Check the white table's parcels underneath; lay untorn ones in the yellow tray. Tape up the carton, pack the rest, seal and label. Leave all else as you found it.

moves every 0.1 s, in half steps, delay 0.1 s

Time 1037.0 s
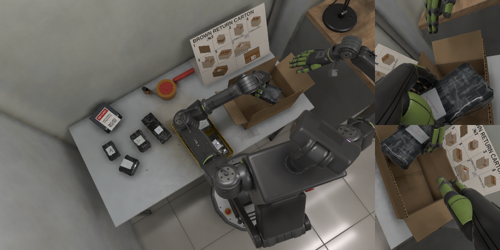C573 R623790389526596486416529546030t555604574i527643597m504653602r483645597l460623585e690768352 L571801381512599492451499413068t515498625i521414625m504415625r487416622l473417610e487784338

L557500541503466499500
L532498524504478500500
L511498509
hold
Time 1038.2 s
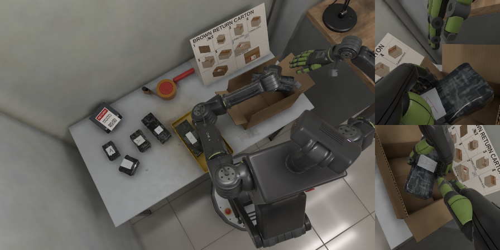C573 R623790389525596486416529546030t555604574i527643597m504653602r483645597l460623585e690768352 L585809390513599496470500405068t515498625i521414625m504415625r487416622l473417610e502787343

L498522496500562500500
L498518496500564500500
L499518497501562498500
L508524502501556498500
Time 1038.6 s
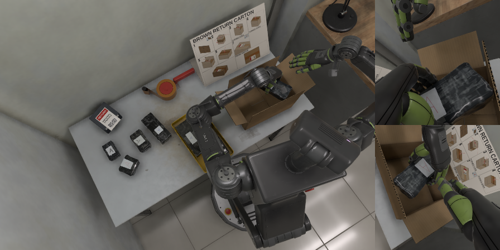C573 R622790389526596486416529546030t555604574i527643597m504653602r483645597l460623585e690768352 L584816390510599490432499427068t515498625i520414625m504415625r487416622l473417610e498787341

L519532507501548498500
L531554511500530500500
L536576514e545514503
L521590508e526512499
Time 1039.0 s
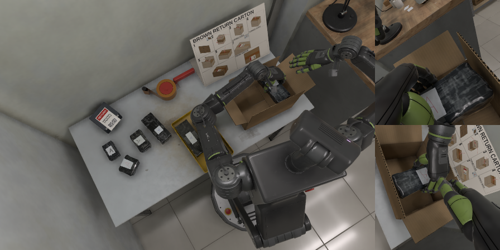C573 R623790389526596486416529546030t555604574i527643597m504653602r483645597l460623585e690768352 L588824392506599487411500454068t515498625i520414625m504415625r487416622l473417610e504789342

L504596500e511510497
L498600496e508510498
L497596498e517520494
L497584498e523530488
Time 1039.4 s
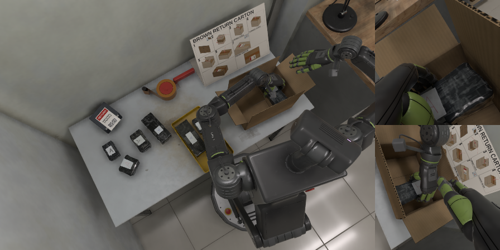C573 R623790389526596486416529546030t555604574i527643597m504653602r483645597l460623585e690768352 L591846393506599487411500455068t515498625i520414625m504415625r487416622l473417610e508791342

L499568497
L499548497
L500528496
L498512496
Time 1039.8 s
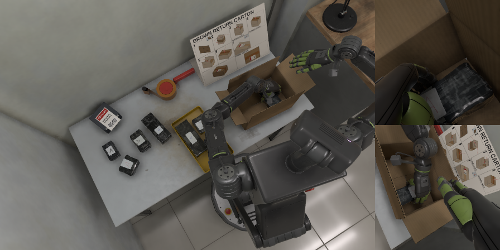C573 R623790389525596486416529546030t555604574i527643597m504653602r483645597l460623585e690768352 L591862393506599487411500455068t515498625i520414625m504415625r487416622l473417610e513797339

hold
hold
hold
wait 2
L497496498
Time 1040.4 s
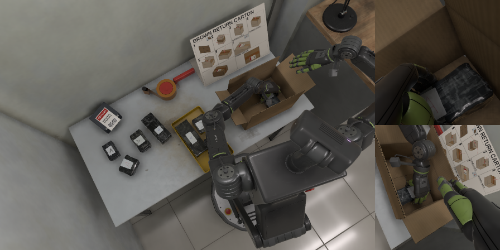C573 R623790389525596486416529546030t555604574i527643597m504653602r483645597l460623585e690768352 L591864393506599487411500455068t515498625i520414625m504415625r487416622l473417610e513798339

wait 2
L499496497
hold
Lt500473498i500514499m500509499r501505500l499500500
Lt500491500i500505500m500503500r500502500l499500500
Lt500501500i500499500m500499500r500499500l500499500
Lt500503500i500497500m500497500r500497500l501500501
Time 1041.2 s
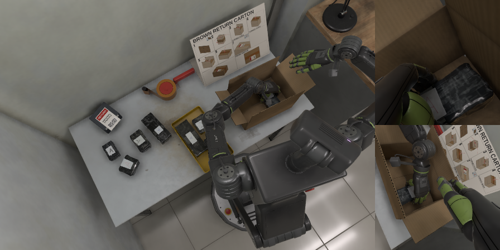C573 R623790389525596486416529546030t555604574i527643597m504653602r483645597l460623585e690768352 L591864393506599487411500455070t515499624i521414625m504415626r487416622l472417610e513798339

Lt500504501i500495500m500495500r500494500l501495500
Lt500509499i500487500m500485500r500485500l500486496
Lt500506500i500489500m500488500
Lt500501500l499491496
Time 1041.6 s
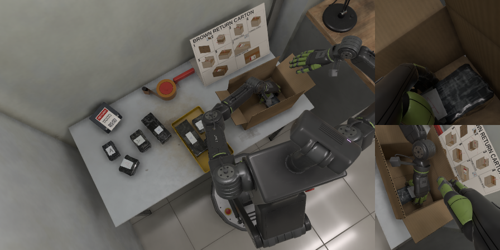C573 R623790389526596486416529546030t555604574i527643597m504653602r483645597l460623585e690768352 L591864393506599487411500455088t515506624i521404626m504404626r487405622l473407608e513798339

L499494497l499496498
L499478497t500498500
L497456498
L497426498
